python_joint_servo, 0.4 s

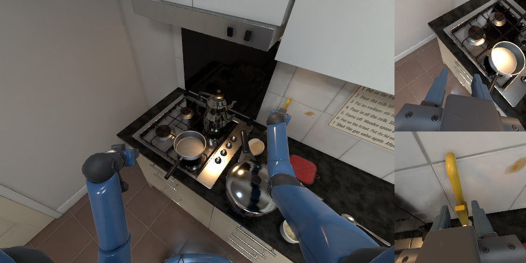R joints 13 36 56 -32 -38 38, 786 -454 245, 71 -50 -50, -58 -81 0, 42. L joints 7 -3 145 1 -100 -1, 470 259 348, 67 6 -74, 10 -100 0, 46. Torso joints 839. Base. Head 0 50. Camera 108 0 911, 64 0 -77, 0 -100 0
right.servo_j([0.227, 0.630, 0.975, -0.564, -0.670, 0.662])
right.gripper.move(0.042)
left.servo_j([0.121, -0.057, 2.526, 0.016, -1.737, -0.014])
left.gripper.move(0.046)
torso.move(0.839)
base.move(0.000, 0.000, 0.000)
head.move(0.001, 0.872)

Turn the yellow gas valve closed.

right.servo_j([0.231, 0.660, 0.904, -0.585, -0.631, 0.693])
head.move(0.004, 0.871)
